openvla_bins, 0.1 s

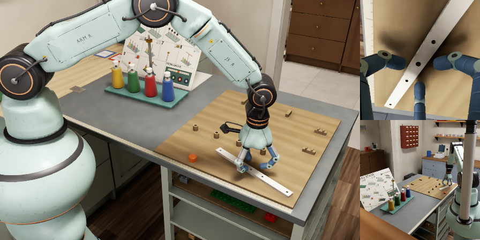R 215 137 1053, 2 85 53, 76 -35 54, 43, tips 0 -30 133, 25 15 132, -25 14 132. Base. Camera 707, -2 -85 -53

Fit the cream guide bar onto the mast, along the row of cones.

128 130 130 128 128 128 77 128 128 128 128 128 128 128 128 128 128 128 128
